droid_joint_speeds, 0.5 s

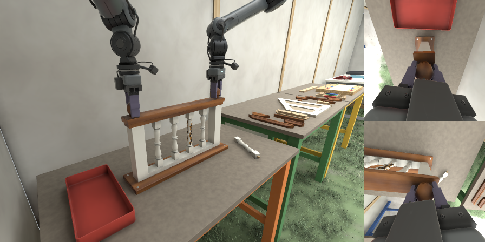R joints 75 25 -109 90 -65 -14 136, 441 -130 284, 0 0 -100, 30 -95 0, 41. L joints 80 46 -118 95 -56 -10 -143, 442 290 285, 0 0 -100, 98 -20 0, 41. Torso joints 697. Base. Camera -111 524 451, 74 -59 -33, -63 -78 -2

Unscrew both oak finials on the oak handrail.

[0.24, -0.10, -0.38, 0.04, 0.27, 0.20, -1.87, 0.67, -0.24, 0.06, 0.37, -0.05, -0.18, -0.11, 1.91, 0.99, 0.002, 0.000, 0.000, 0.000]
